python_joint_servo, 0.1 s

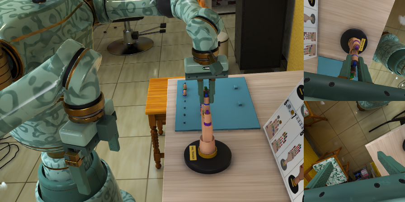R joints 93 69 -64 111 149 -140 96, 440 -363 1044, 0 0 -100, 0 100 0, 110. L joints 104 8 -91 68 -122 111 -48, 559 16 980, 0 0 -100, -95 -30 0, 16. Torso joints 282. Base. Camera 741 -744 1463, -36 77 -52, 93 36 -11
right.servo_j([1.618, 1.200, -1.116, 1.932, 2.600, -2.452, 1.683])
right.gripper.move(0.110)
left.servo_j([1.810, 0.131, -1.589, 1.191, -2.129, 1.933, -0.833])
left.gripper.move(0.016)
torso.move(0.282)
base.move(0.000, 0.000, 0.000)

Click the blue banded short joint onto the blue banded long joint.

left.servo_j([1.810, 0.132, -1.590, 1.193, -2.127, 1.932, -0.839])
left.gripper.move(0.029)
